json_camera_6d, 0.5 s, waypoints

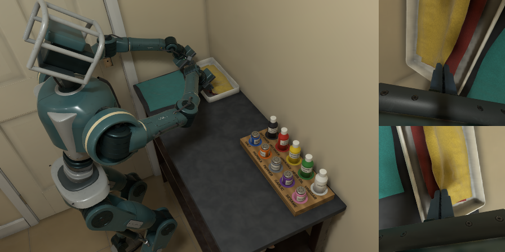R 102 -188 1709, 42 22 88, 72 -67 -18, 2. L 29 -310 1837, 57 38 73, -71 68 19, 2. Base. Camera 1897, -11 -72 -69
{"right": {"position": [0.102, -0.188, 1.709], "rotation": [-0.551, -0.709, 0.440, 0.719, -0.671, -0.180], "gripper": 0.002}, "left": {"position": [0.029, -0.310, 1.837], "rotation": [0.421, 0.625, -0.657, -0.708, 0.679, 0.193], "gripper": 0.002}, "base": [0.000, 0.000, 0.000]}

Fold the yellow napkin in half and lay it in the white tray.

{"right": {"position": [0.092, -0.178, 1.712], "rotation": [-0.536, -0.717, 0.446, 0.745, -0.651, -0.149], "gripper": 0.001}, "left": {"position": [0.020, -0.300, 1.840], "rotation": [0.411, 0.617, -0.671, -0.732, 0.662, 0.160], "gripper": 0.001}, "base": [0.000, 0.000, 0.000]}
